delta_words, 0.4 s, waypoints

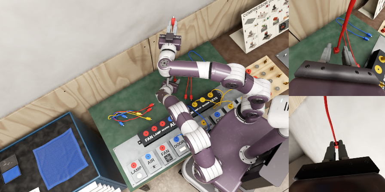R 22 929 744, 18 0 98, -98 0 18, 15. L 30 1445 719, 36 59 72, 90 -1 -44, 36. Base. Camera 1554, -11 91 39, 99 12 0

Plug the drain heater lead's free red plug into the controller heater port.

R right 1 near 1 close 15 L left 1 down 5 away 1 tipaway 0 B500500500
